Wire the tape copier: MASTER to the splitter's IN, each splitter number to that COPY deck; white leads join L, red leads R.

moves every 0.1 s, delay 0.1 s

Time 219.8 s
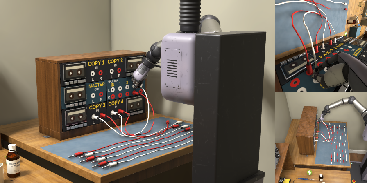C511 R493588737478571566436540435000t516532603i514551605m506538553r492536547e563517678

R499500497t500499500i500501500
R500499496t500499500i500503500
R503492490t499499499i499504500
R508487482500502501500t499498499i499505500
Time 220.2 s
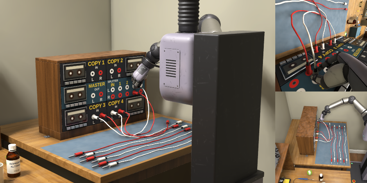C511 R492588736477571567435540435005t517527604i514552605m506538553r492536547e565516678

R521489473500508503500t497493500i499505500m500499504r500499504
R535498469499516507500m500500505r500498505
R547516470498524512500t498496501m500500506r500498506
R553531475497531516500m499500505r500499505
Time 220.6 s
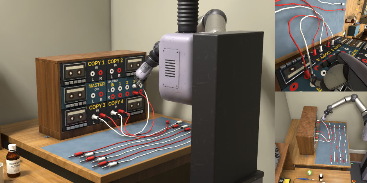C511 R498585730480570568430539440013t514522604i513557605m506537556r492535550e572510674

R552541483496534517500t499500500m499499504
R548545492496536518500
R542546501497536517500t499500500m500500502
R536548509497536517500r500500501
